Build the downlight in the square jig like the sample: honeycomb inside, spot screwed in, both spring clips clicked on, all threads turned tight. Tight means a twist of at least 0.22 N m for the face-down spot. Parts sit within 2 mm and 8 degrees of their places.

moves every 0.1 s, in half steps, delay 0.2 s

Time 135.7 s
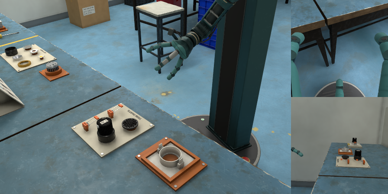C532 R506627510419557487508533594148t500416653i573542653m427542653e576541514

hold
B500500503
B501500512
B503500526
B504500539
B505500550
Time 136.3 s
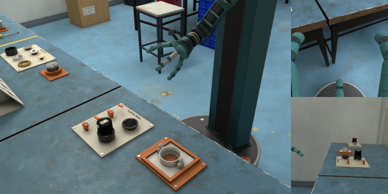C532 R506627509419557485506533594148t500416653i573542653m427542653e576541514

R501500498 B506500559
B507500567
B507500572
B508501576
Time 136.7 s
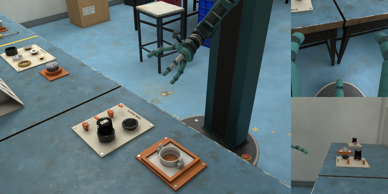C532 R510627497422557473491533594148t500416653i573542653m427542653e578541514

B508501578
B508501577
B507501574
B507501569
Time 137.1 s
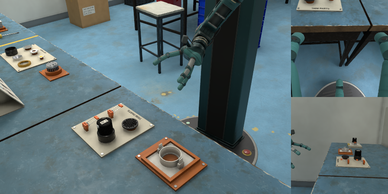C532 R519627482430557456471533590148t500416653i573542653m427542653e581541514

B506500562
B506500553
B505500543
B503500531
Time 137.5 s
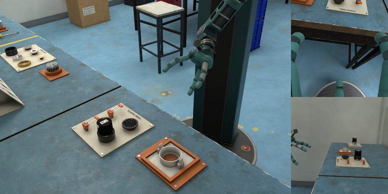C532 R529627471440557443453533582148t500416653i573542653m427542653e584541515

B501500518
B502500508
R499500502 B508500510
B518501523
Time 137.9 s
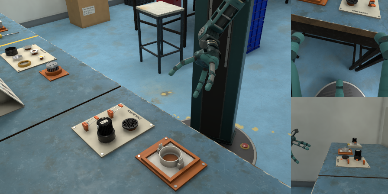C532 R534627467445557439447533578148t500416653i573542653m427542653e586541515

B530501539
B541502551
B549503561
R500502494 B554503569
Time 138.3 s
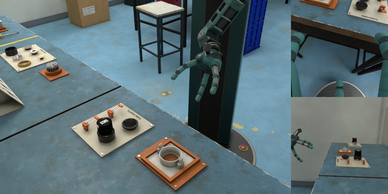C532 R536627454452556433439533572148t500416653i573542653m427542653e583541506

B557504572
B558504574
B556504571
B551503564
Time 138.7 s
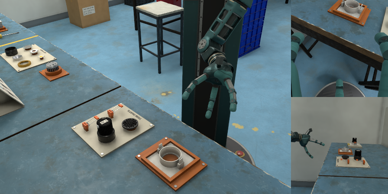C532 R544627429465557425426533559148t500416653i573542653m427542653e580541493

B545503556
B536502545
R501498504 B525501531
B513501516
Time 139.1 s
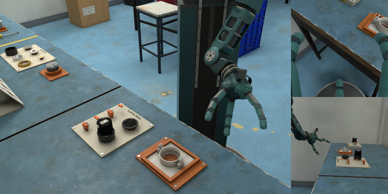C532 R556627406480557420417533545148t500416653i573542653m427542653e579541476

R498498506
hold
hold
hold
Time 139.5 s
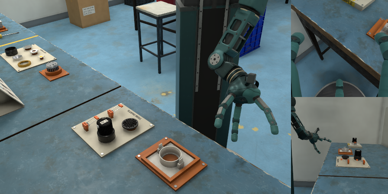C532 R559627402483557420415533541148t500416653i573542653m427542653e580541470

hold
R499494502503494505500t500503500i498499500m502499500e522496471 B500500500
R497490510506490508500t500508500i493496500m507496500
R495490515510488507500t500512500i490494500m510494500
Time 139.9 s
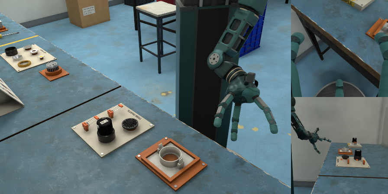C532 R559627402483557419415533541148t500416653i573542653m427542653e580541470

R497490516510486507500t500511500i490494500m510494500
R482482524517472518500t500508500i491495500m509495500
R459472537527454534500t500505500i491495500m509495500
R432466548532438546500t500504500i491495500m509495500
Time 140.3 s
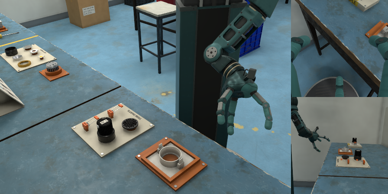C532 R558625405487561422409524533126t500429653i562536653m438536653e587540461

R412466552534428553500t500505500i491495500m509495500
R397468547530424558500t500507500i491495500m509495500
R389470540525422558500t500508500i490494500m510494500
R385474533524420556500t500509500i490494500m510494500
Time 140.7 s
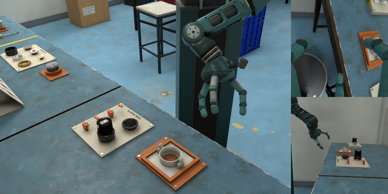C532 R544618416497576435402486489107t500435653i552530653m448530653e586540462

R382476528524420556500t500508500i490494500m510494500
R380480521527418555500t500508500i490494500m510494500
R382482515529416553500t500508500i495497500m505497500
R384486507531414548500t500509500i496498500m504498500
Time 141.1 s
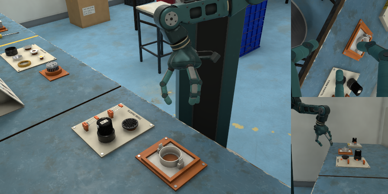C532 R519613424498585448437458434082t500445653i540523653m460523653e573544462

R386490502535412543500t500511500
R391494493538412533500t500505499i491495498m509495498
R400498485542412526500t500501500i499499500m501499500
R415504477541418517500t500503500
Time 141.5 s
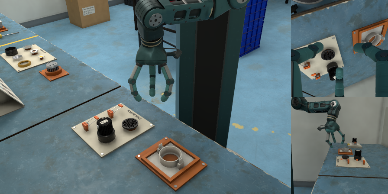C532 R494610426495594467503467406068t500456653i536521653m464521653e559546458

R433510472537426508500
R455516471529438501500i502501500m498501500
R473518473520452496500
R487512481511472497500
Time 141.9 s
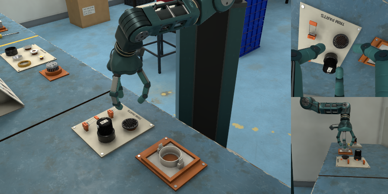C532 R478611423498600493557495418063t500459653i534520653m466520653e545545450

R496504492504488499500
hold
hold
R510524503500492500500t500501500i499499500m501499500
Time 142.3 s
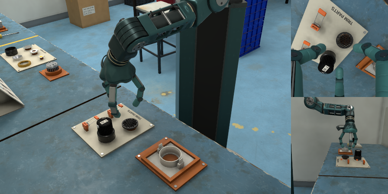C532 R475613420500600500571500430064t500460653i535520653m465520653e540543445

R515550505500482500500
R522564505500478500500
R520564504497478501500
R513556504497486501500
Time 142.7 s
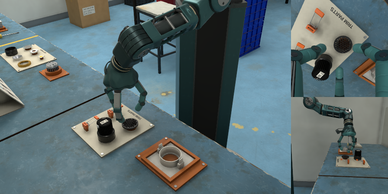C532 R477620420500600500577500436062t500461653i534520653m466520653e541544446

R506540502
R500520500
hold
R498500499
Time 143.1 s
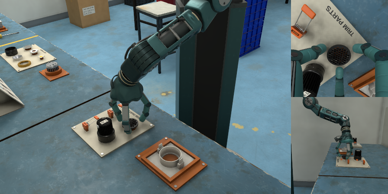C532 R480631421500600499582500443062t500461653i534519653m466520653e542544446

hold
Rt500503500i497498500m503498500
Rt500506500i495497500m505497500
hold
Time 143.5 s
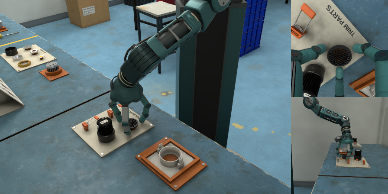C532 R479631421500600499582500443062t500461653i534519653m466520653e541544446

Rt500506500i496497500m505497500
Rt500506500i496497500m505497500
Rt500506500i495497500
Rt500503499i497498499m503498499
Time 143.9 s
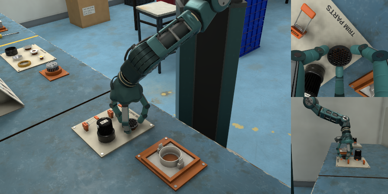C532 R479631421500600499582500443050t500467653i529517653m471517653e541544446

Rt500506497i492496497m507496497
R500498500m508496497
R500488500t500506498
R503478497500498500500
R511472487502494501500
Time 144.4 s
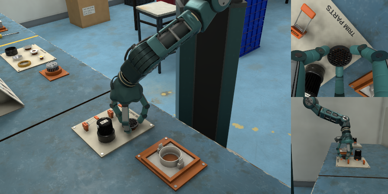C532 R479631421500600499582500443047t500469652i528516653m472516652e541544446

R524474470502490501500
R542478446500486500500
R557480428499484497500
R564482418501484498500
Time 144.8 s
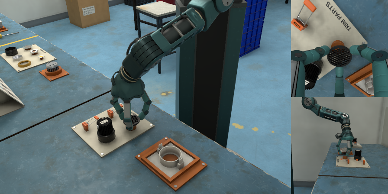C532 R482626418499600500584501446047t500468652i528516652m472516652e544544447

R567486414500484500500
R565490414498484499500
R561492419499486497500
R552496430501486498500
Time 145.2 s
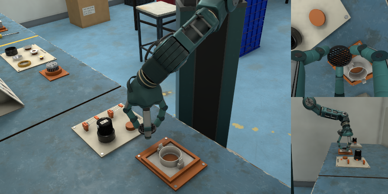C532 R495622401499600501590501456047t500468652i528516652m472516652e547544445

R543500444500488500500
R527510467498490499500
R514516483499494497500
R504512495
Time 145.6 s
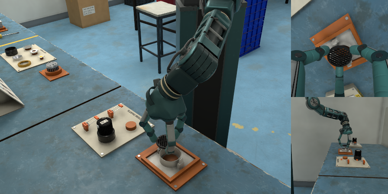C532 R507621386499600501594501466047t500468652i528516652m472516652e548543438

R501504498500498500500
hold
hold
R497508501
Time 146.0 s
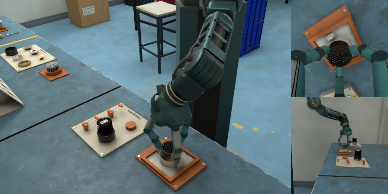C532 R508623384500600500595500469047t500468652i528516652m472516652e548542436

R497516501
R498516499
R500510500
R500506500
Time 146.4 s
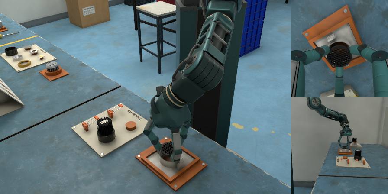C532 R508625384500600500595500469047t500468652i528516652m472516652e547542435

hold
hold
hold
R500498500t500503499i496498499m503498499
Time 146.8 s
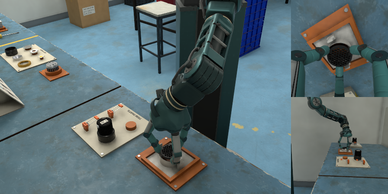C532 R508627384500600500595500469047t500468652i528516652m472516652e547542434

Rt500501500i499500500m501500500
R500498500t500499500i501500500m499500500
R499494502t500498500i501501500m499501500
R499478502495498503500t500497500i502501500m498501500
R496464505489496507500t500497500i503501500m497501500
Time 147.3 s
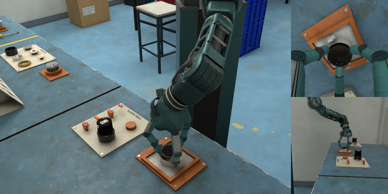C532 R508626384500600500595500469049t500468653i529517653m472516653e547542434

R480468517471488524500t500497500m497502500
R459476529453480544500
R438480543453474554500
R421478550465472558500
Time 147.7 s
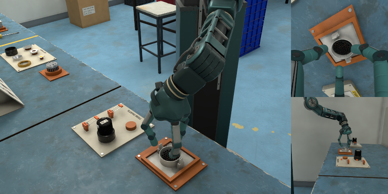C532 R506621385492599490596505473055t500464653i531518653m469518653e551544444

R412482552487474548500
R408488551510476535500
R413490544524480516500
R423490538531482501500
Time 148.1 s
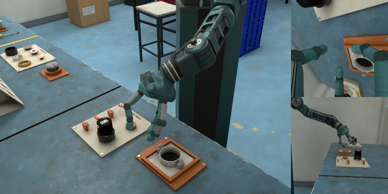C532 R489615394462584463592536487057t500463653i532518653m468519653e560545463

R437490532530486493500
R450492526528488486500
R458494520528488479500
R459496516528486471500
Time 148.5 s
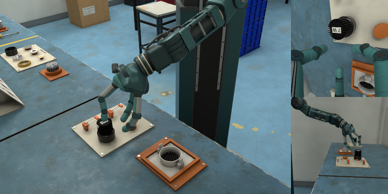C532 R473614403463589474591540507057t500463653i532518653m468519653e558546459

R462500515530484465500
R469502511527484462500
R479504508522486465500
R490502505513492479500
